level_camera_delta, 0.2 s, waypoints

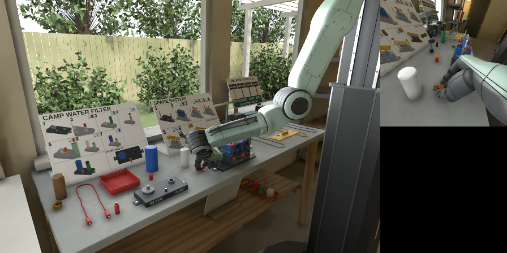R 48 461 940, -27 86 43, 78 -7 62, 7, tips 21 36 149, 22 72 151, 8 52 90, -14 49 80. Base. Camera 481, 0 28 96, 100 1 0

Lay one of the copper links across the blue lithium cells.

R501502501500500499493t498506499i500494500m500500500r500500500 B500500500
